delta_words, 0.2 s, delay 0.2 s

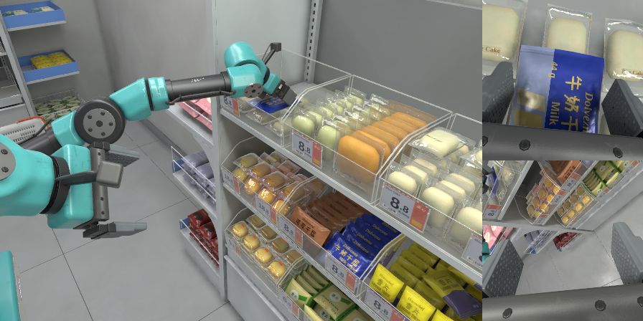R -161 334 404, 61 56 55, 19 58 -80, 94. L 115 456 1028, 61 66 45, 59 0 -80, 94. Camera 839, 0 57 82, 100 0 0

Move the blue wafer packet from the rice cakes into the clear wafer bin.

R right 0 L right 5 down 25 away 4 tipaway 0
